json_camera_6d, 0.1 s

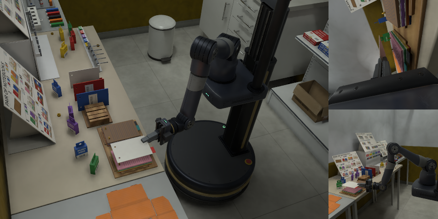R -83 131 1481, -80 37 -48, -7 73 68, 1. Base. Camera 1182, 7 -73 -68
{"arm": {"position": [-0.083, 0.131, 1.481], "rotation": [-0.600, -0.578, 0.553, -0.071, 0.727, 0.683], "gripper": 0.001}, "base": [0.000, 0.000, 0.000]}

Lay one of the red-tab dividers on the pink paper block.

{"arm": {"position": [-0.085, 0.141, 1.490], "rotation": [-0.593, -0.582, 0.557, -0.078, 0.729, 0.680], "gripper": 0.000}, "base": [0.000, 0.000, 0.000]}
